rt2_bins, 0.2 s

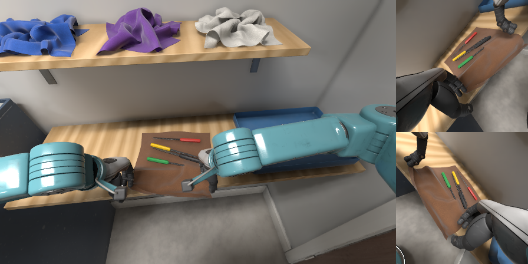R 390 -66 41, -20 -3 -98, 97 13 -20, 30, tips 15 24 124, 21 69 125, 4 70 125. L 392 159 41, -20 4 -98, -97 17 20, 30, tips 15 -24 124, 21 -69 125, 4 -69 125. Base. Camera 167 -9 490, 67 -8 -74, -12 -99 0

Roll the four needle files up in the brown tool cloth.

0 135 123 135 130 118 125 175 128 128 128 128 128 128 128 128 128 136 125 135 125 118 127 176 128 128 128 128 128 128 128 128 128 128 128 128
